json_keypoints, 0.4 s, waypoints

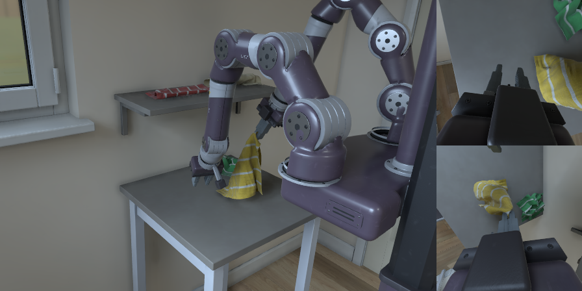R 439 -70 1020, 45 10 -89, 89 -5 45, 3. L 516 110 871, 54 -22 -81, -38 -93 0, 31. Base. Camera -332 803 1407, 70 -63 -35, -66 -75 5
{"right": {"points": [385.0, -81.8, 1126.9, 428.6, -69.1, 1015.3, 448.9, -70.3, 1025.4]}, "left": {"points": [451.0, 136.0, 968.8, 506.0, 85.7, 871.2, 525.4, 133.3, 871.2]}, "base": [0.0, 0.0, 0.000]}

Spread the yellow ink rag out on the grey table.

{"right": {"points": [382.4, -75.7, 1170.7, 429.4, -61.1, 1060.8, 447.1, -64.2, 1069.8]}, "left": {"points": [451.0, 135.8, 967.9, 506.0, 85.5, 870.3, 525.5, 133.2, 870.3]}, "base": [-0.6, 0.0, 0.000]}
